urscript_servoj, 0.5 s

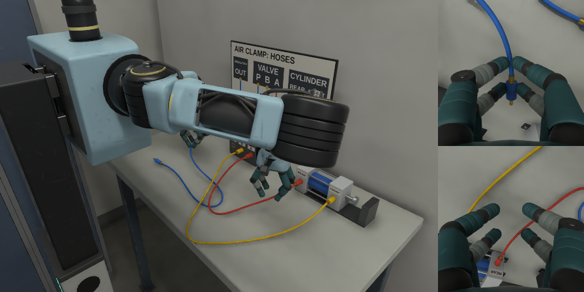R joints 94 75 -116 127 77 -72 -61, 359 -280 131, 0 0 -100, -42 91 0, 25, tips 18 -20 131, 19 21 131, -19 21 131, -19 -21 131. L joints 41 41 -61 109 57 -95 -4, 410 156 90, -4 -1 -100, -49 87 1, 1, tips 19 8 132, 19 -9 132, -19 -11 131, -19 13 130. Torso joints 832. Base. Camera -168 -715 645, 55 68 -48, 77 -64 -3
servoj([1.6337, 1.3161, -2.0214, 2.2194, 1.3402, -1.2527, -1.0672]) # right
rq_move(198) # right
set_thumb([0.018, -0.020, 0.131]) # right
set_index([0.019, 0.021, 0.131]) # right
set_middle([-0.019, 0.021, 0.131]) # right
set_ring([-0.019, -0.021, 0.131]) # right
servoj([0.7229, 0.7215, -1.0575, 1.8958, 0.9974, -1.6604, -0.0758]) # left
rq_move(253) # left
set_thumb([0.019, 0.008, 0.132]) # left
set_index([0.019, -0.009, 0.132]) # left
set_middle([-0.019, -0.011, 0.131]) # left
set_ring([-0.019, 0.013, 0.130]) # left
set_torso([0.832])
set_base([0.000, 0.000, 0.0000])

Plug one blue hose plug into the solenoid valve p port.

servoj([1.6337, 1.3189, -2.0217, 2.2235, 1.3389, -1.2524, -1.0659]) # right
rq_move(197) # right
set_thumb([0.018, -0.021, 0.131]) # right
set_ring([-0.019, -0.021, 0.132]) # right
servoj([0.8803, 0.4006, -1.1996, 1.4225, 0.9642, -1.5507, -0.6726]) # left
rq_move(255) # left
set_thumb([0.019, -0.023, 0.111]) # left
set_index([0.019, 0.032, 0.098]) # left
set_middle([-0.019, 0.027, 0.102]) # left
set_ring([-0.019, -0.025, 0.103]) # left
set_base([0.000, 0.000, -0.0001])
